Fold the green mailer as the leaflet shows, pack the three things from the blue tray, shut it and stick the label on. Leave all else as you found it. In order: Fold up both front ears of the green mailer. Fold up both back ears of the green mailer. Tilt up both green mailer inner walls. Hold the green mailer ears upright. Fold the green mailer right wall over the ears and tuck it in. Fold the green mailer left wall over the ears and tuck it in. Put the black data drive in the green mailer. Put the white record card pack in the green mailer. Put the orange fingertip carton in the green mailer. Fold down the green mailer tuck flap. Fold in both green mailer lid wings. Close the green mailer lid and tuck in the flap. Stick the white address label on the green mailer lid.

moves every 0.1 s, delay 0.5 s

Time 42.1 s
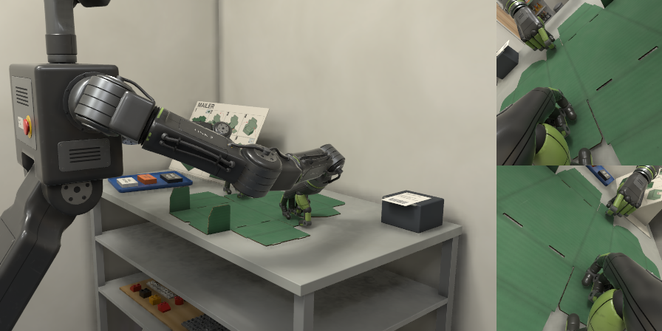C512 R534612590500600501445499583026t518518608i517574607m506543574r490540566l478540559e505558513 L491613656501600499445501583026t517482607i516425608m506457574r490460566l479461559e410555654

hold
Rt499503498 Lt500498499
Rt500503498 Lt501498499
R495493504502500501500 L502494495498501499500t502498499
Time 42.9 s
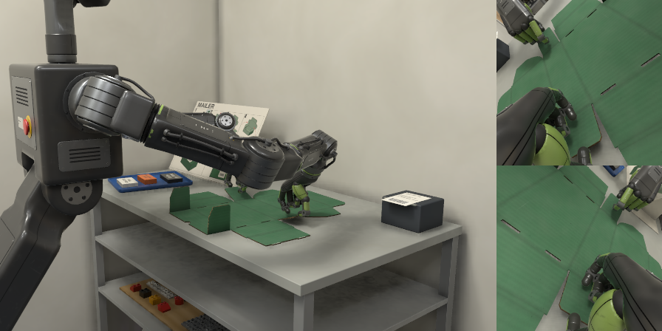C512 R533608591506599491445511583025t517519606i517574607m506543574r490540566l478540559e506555514 L491608655494599509445489583025t517481606i516425608m506457574r490460566l479461559e411552655

R486489517508500506500 L509489482491500495500
R485493517506499505500t502501499 L510493481494500496500
R484497518504500503500 L511497480496500498500t502501500
R485503519502500502500t503498501 L511502479497500499500
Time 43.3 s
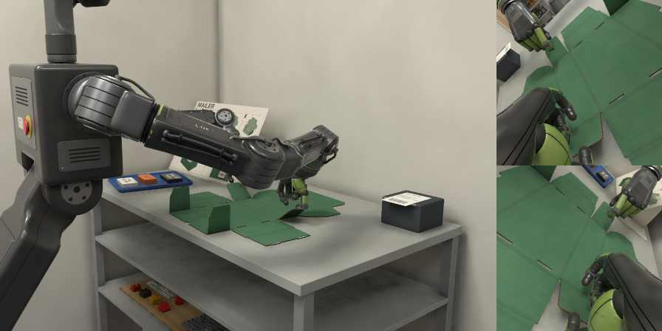C512 R532602593502600499445501583025t518519606i517574607m506543574r490540566l478540559e507554513 L493602652500600501445499583025t518481606i516425608m506457574r490460566l479461559e411552655

R484509519502500502500 L511508478498500499500t502502501
R485515518503500503500t503496502 L511515479496500498500t502503502
R486519516506500505500t502495502 L510520481493500496500t502505502
R489515515509500505500t497499501i500498500r500500499 L510516484491500493500t497501501i500502499
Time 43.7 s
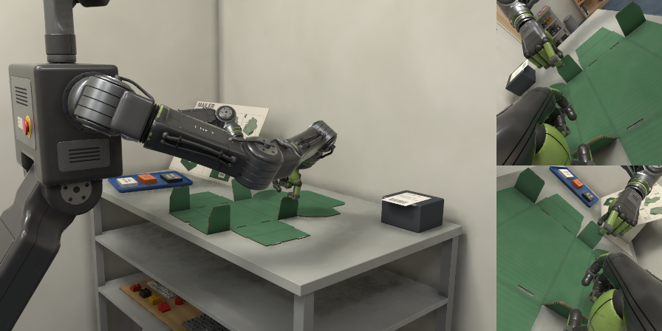C512 R527596601494599510445489582021t518523604i517574607m506543574r490540566l478540559e506555515 L498597645507599491445511583022t519478604i516425608m506457574r490460566l479461559e412552654

R491516510509501505500t495503500i500496499m500500499r500501498l500500499 L506515488492500494500t496497500i500505499m500500498r500500498l500500499
R493516507508501505500m500500497r500500497l500500498 L503516491493500495500m500500497r500500497l500500498
R494516506507500504500t498505500i500497499r500500497 L503516491494500495500t499495499i501503499
R495512505505500503500t500506500i500497500m500500497r500501498l501500498 L503513493496500497500t500494499i501502499m500500498r500499498l500499498
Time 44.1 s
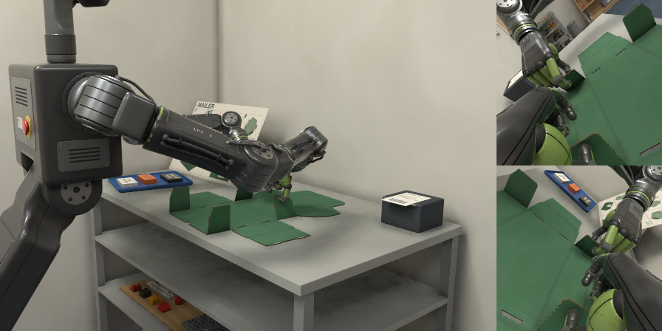C512 R521600610491599514445483582023t521520605i517574607m506543574r490540566l478540559e504558521 L504601636509599486446517582024t521480606i516425608m506457574r490460566l479461559e415555650

Rt500506500i500497500r500501498l501500498 L502506494t500494499i500503499m500500498r500499498
Rt500508499i500497500m500500498 L500502495500501500500t500494499i500503499m500500498l500499498
Rt501502500i499505502m500500504r500499503l500499502 Lt501493499i501504499m500500498r499500498
Ri499507502 L500502497t501501502i499495503m500500505r500500502l500500502
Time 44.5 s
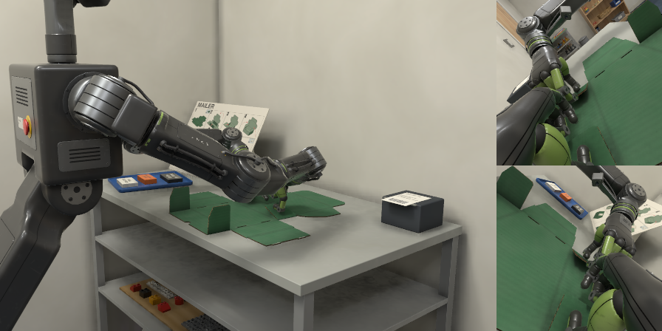C512 R518608614483595526448469579018t517522605i517568606m506543572r490540564l478540558e499564523 L506608632517595474447531579019t517478606i517432607m506456572r490460564l479461558e417561646

Ri499508502 L500502497i499493503l500501502
Rt501499501i499507501r500500502l500500501 Lt500504502i498491503m500500502r500499503
R498493500498499499500t500496502i498510501e504493500 L498492498503501502500t499508501i498489501m500500501r500500502l500500502e498494506
R500476496493499496500t500495501i499510500 L495475503507501505500t499509501i498489501
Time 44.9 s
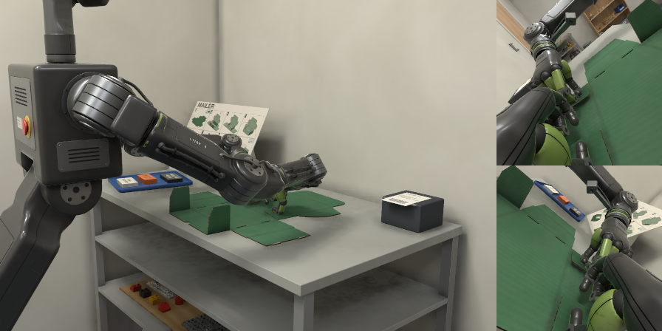C512 R517609614482594529448466578012t516526606i518563606m507543570r490541562l479540556e498566524 L507610631519594471448535578012t517473605i518436605m506456569r490459562l479460556e418563644

R505461490490500494500t500491502i499512499 L492461508510500506500t499511500i498488500l500500501
R508457482489500493500t499494500 L487457514511500506500t499506500i499491499r500501501l501501501
R511465472491500494500t499498499i500501499 L478465520510500506500t500501500i500499499
R511478464494500496500i500496500 L470478523506500504500t500498500i501504500
